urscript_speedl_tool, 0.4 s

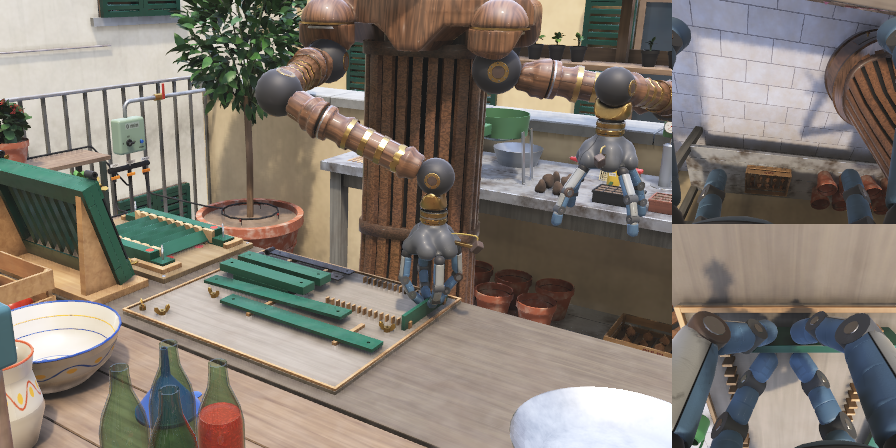R 219 680 1565, 0 100 0, -99 0 -17, 25, tips 0 -22 179, 22 0 178, 0 22 179, -22 0 178. L 592 484 1583, 0 100 0, -95 0 -30, 195, tips 0 110 179, 110 0 179, 0 -110 179, -110 0 179. Base. Camera 728, 0 31 95, 100 -1 0

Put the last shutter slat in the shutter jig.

speedl(in_tool([0.000, 0.000, 0.003, 0.00, 0.00, 0.00]), a=5) # right
rq_move(234) # right
set_thumb([0.000, 0.013, -0.001]) # right
set_index([-0.010, 0.001, 0.000]) # right
set_middle([0.000, -0.011, 0.000]) # right
set_ring([0.009, -0.002, 0.000]) # right
speedl(in_tool([0.000, 0.000, 0.000, 0.00, 0.00, 0.00]), a=5) # left
rq_move(0) # left
set_thumb([0.000, 0.000, 0.000]) # left
set_index([0.000, 0.000, 0.000]) # left
set_middle([0.000, 0.000, 0.000]) # left
set_ring([0.000, 0.000, 0.000]) # left
set_base([0.000, 0.000, 0.000])
